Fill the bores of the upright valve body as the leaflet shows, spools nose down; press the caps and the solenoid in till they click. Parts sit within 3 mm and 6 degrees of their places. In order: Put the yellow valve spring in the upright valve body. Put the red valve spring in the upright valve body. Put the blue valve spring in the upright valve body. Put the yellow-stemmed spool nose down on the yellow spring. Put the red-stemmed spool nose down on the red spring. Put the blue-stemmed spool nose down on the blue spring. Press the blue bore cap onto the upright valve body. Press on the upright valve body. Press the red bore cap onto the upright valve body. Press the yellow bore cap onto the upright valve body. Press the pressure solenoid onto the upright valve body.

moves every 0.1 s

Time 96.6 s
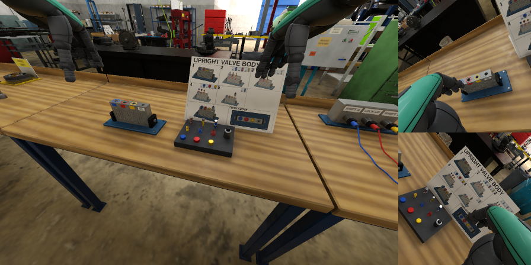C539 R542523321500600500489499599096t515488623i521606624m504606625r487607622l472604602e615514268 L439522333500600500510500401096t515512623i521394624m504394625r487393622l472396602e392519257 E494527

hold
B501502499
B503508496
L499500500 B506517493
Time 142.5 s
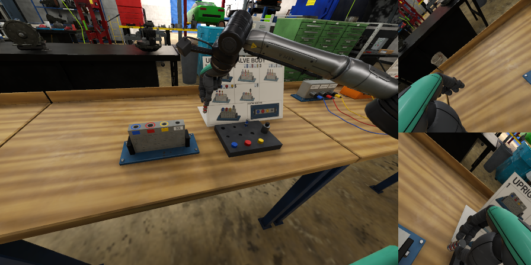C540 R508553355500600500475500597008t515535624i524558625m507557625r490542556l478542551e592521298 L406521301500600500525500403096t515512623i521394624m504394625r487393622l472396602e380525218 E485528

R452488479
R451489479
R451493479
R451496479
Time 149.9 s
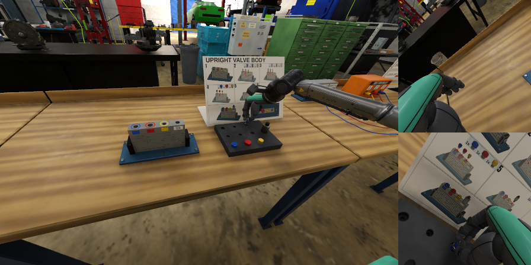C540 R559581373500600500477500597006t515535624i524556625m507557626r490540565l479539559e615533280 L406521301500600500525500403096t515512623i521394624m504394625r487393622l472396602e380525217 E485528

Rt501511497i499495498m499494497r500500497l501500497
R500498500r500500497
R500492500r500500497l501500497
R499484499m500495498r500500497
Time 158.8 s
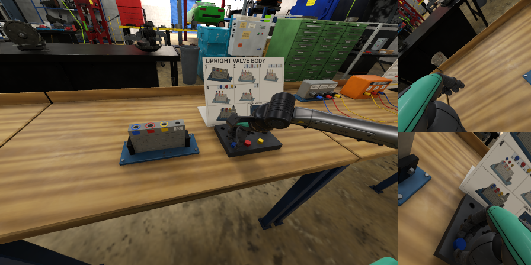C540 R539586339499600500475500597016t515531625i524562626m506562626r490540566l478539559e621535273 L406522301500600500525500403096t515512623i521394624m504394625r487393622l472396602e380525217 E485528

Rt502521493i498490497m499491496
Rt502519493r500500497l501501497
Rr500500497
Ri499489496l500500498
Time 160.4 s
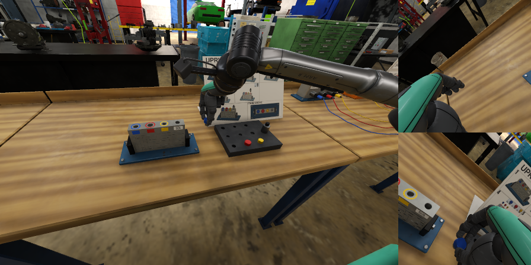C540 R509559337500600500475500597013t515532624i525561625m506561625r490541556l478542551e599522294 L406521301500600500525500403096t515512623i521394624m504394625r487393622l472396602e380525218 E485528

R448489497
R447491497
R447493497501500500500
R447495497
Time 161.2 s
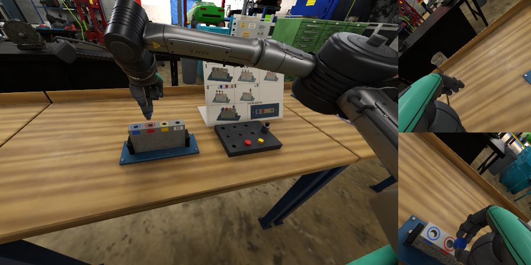C540 R465555334500600500475501597013t515532624i525561625m506561625r490543556l478542551e556514305 L406521301500600500525500403096t515512623i521394624m504394625r487393622l472396602e380525218 E485528

R470511499
R483513500
R493512500
R499507500
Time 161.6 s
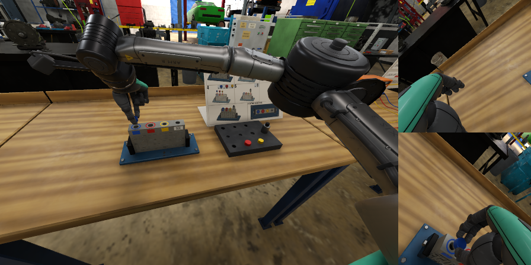C540 R456560334500600500475500597013t515532624i525561625m506561625r490543556l478542551e548516304 L406521301500600500525500403096t515512623i521394624m504394625r487393622l472396602e380525217 E485528

hold
hold
hold
R500502500
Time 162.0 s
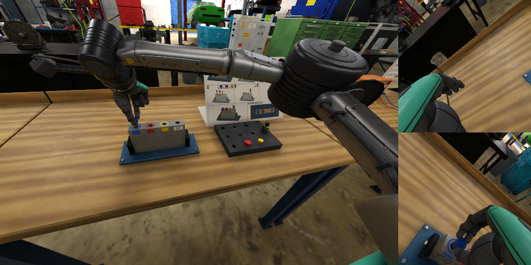C540 R456561334500600500475500597013t515532624i525561625m506561625r490543556l478542551e548517305 L406521301500600500525500403096t515512623i521394624m504394625r487393622l472396602e380525218 E485528

R500504500
R500504499
R500504499
R500506500
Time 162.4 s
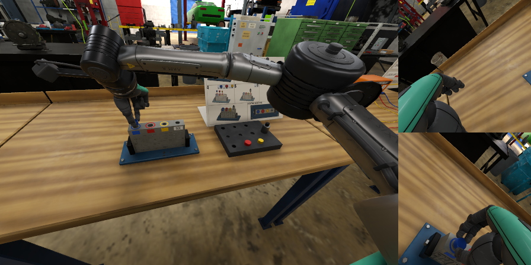C540 R456563334500600500475500597013t515532624i525561625m506561625r490543556l478542551e548517305 L406521301500600500525500403096t515512623i521394624m504394625r487393622l472396602e380525218 E485528

R500508500
R500508500
R500508500
R500508500
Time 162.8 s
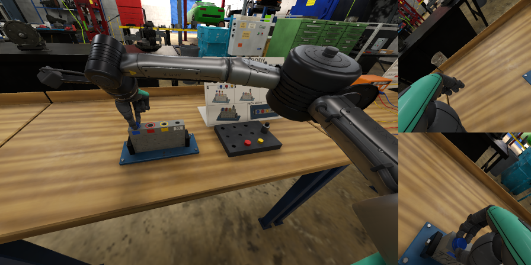C539 R456565334499600500475499597013t514532624i524560625m506560624r490543556l478542551e548519305 L406521301500600500525500403096t515512623i521394624m504394625r487393622l472396602e379525218 E485528

R500510500
hold
hold
R500504500
R500500500
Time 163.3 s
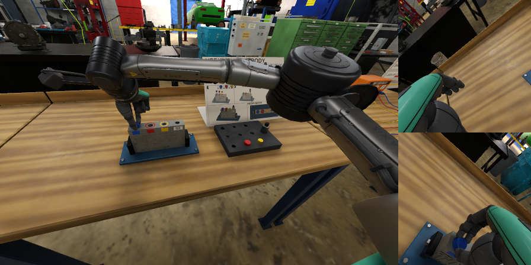C539 R456565334499600500475499597013t514532624i525560625m506561624r490543556l478542551e548519306 L406521301500600500525500403096t515512623i521394624m504394625r487393622l472396602e379525218 E485528

R500497500
R500495500
hold
Rt503519494i497490497m500492497
hold
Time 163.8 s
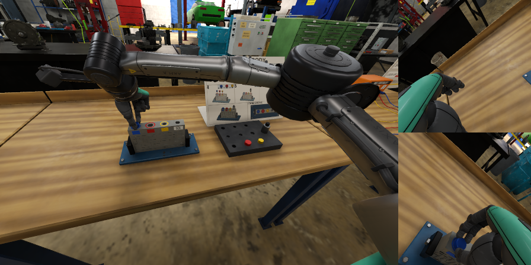C540 R456565334500600500475500597014t514532624i524561625m506561625r490543556l478542551e548518305 L406521301500600500525500403096t515512623i521394624m504394625r487393622l472396602e380525217 E485528

hold
R500496500t503515495i499492497m500494497
Rt501505499i500497499m500498499
R500495499t500499500i500501500m500501500
R500496499t500499500m500501500
Rt500498500i500503500m500502500
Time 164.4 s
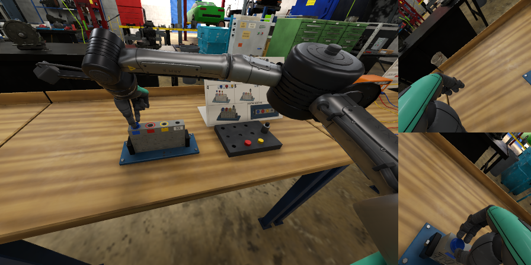C540 R456563334499600500475500597015t515531624i524561625m506561625r490543556l478542551e548518305 L406521301500600500525500403096t515512623i521394624m504394625r487393622l472396602e380525218 E485528

R501500500t500494500i500506500m500506500r500499502l500499501
R502493500t500491500i500509500m500509500r500498506l500498505
R506485500m500508500r500499504l500499504
R520484501r500497504l501498504
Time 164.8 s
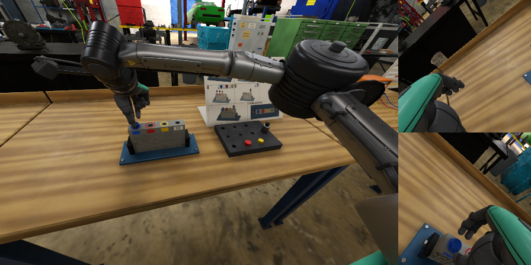C540 R457560334500600500475500597032t514523624i524570625m506570625r490541560l478540554e549516305 L406521301500600500525500403096t515512623i521394624m504394625r487393622l472396602e380525217 E485528

R536487502r500498504l501499504
R548492503t501500500l501500504
R552496504
R553499504r500500502
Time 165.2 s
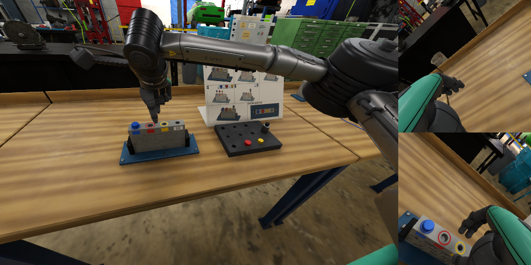C540 R475556335499600501475499597034t515522624i524571625m506572625r490539564l479539559e567516304 L406521301500600500525500403096t515512623i521394624m504394625r487393622l472396602e379525217 E485528

R553501504r500501501l500500501
R553503504r500501501e549504486
R553504504r500501501
R553505504
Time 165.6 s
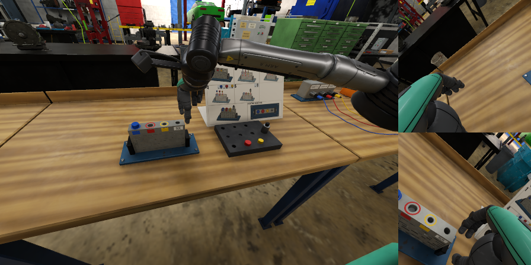C540 R498557337499600501475499597034t515522624i524571625m506572625r490540566l479539560e589518299 L406521301500600500525500403096t515512623i521394624m504394625r487393622l472396602e380525217 E485528

R553507504
R553509504
R552510504
R552511504
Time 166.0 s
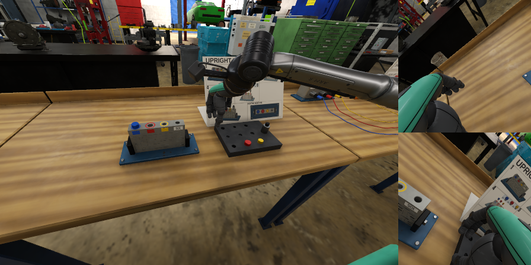C540 R521561339500600501475499597034t515522624i524571625m506572625r490540566l479539560e608525287 L406521301500600500525500403096t515512623i521394624m504394625r487393622l472396602e380525217 E485528

R551514503499500500500
R550518503
R548521504
R543526503
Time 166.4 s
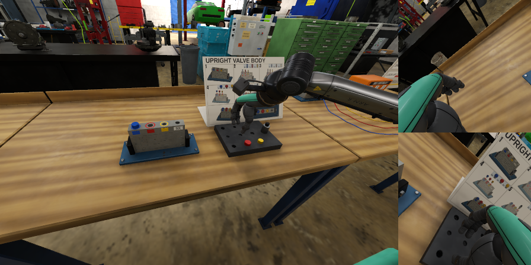C540 R542568341500600500475500597034t515522624i524571625m506572625r490540566l479539560e621532272 L406521301500600500525500403096t515512623i521394624m504394625r487393622l472396602e379525217 E485528

R536530503
R523531502
R511530501
R504524500
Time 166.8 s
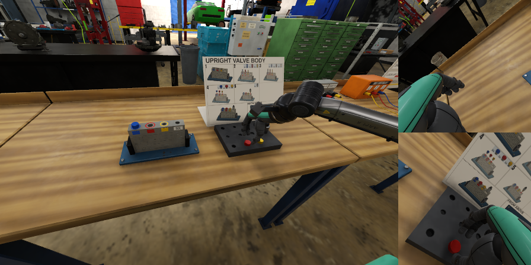C540 R552580342500600500475500597034t515522624i524571625m506572625r490540566l479539560e625535264 L406521301500600500525500403096t515512623i521394624m504394625r487393622l472396602e379525218 E485528

R501516500
R500508499
hold
hold
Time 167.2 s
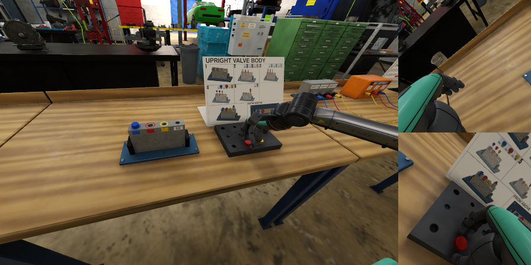C540 R553586342500600500475500597034t515522624i524571625m506572625r490540566l479539560e625536264 L406521301500600500525500403096t515512623i521394624m504394625r487393622l472396602e380525218 E485528

hold
R500499501t500505500i500495500m500495500
hold
R499499501t500505500i500495500m500495500
Rt500504500i500495500m500495500
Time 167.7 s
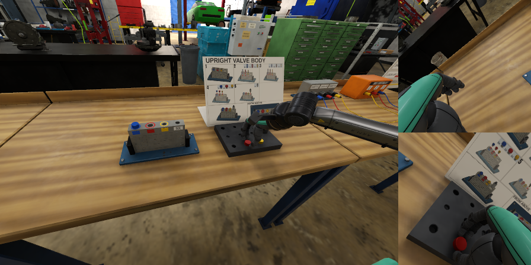C540 R553586342500600500475500597025t515527624i524566625m506567625r490540566l479539560e625536264 L406521301500600500525500403096t515512623i521394624m504394625r487393622l472396602e380525217 E485528

Rt500504500i500495500m500495500
Rt500504500i500495500m500495500
Rt500499500i500499500m500495500
Rt500505499i499497499m500498499
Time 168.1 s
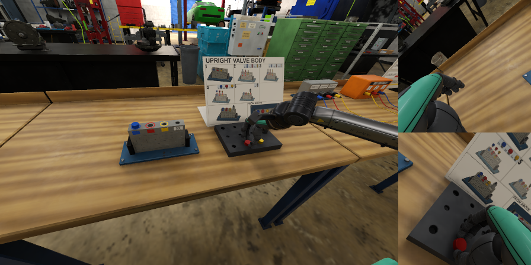C540 R553586342500600500475500597019t515528625i524562626m506562626r490540566l479539560e625536264 L406521301500600500525500403096t515512623i521394624m504394625r487393622l472396602e380525218 E485528

Rt501513496i499494498m500496498r500500497l500500498
Rt501516495i499493498m500496497
Rm500495498r500500497l501500497
Rt501514496i499492498m500493497r500500497
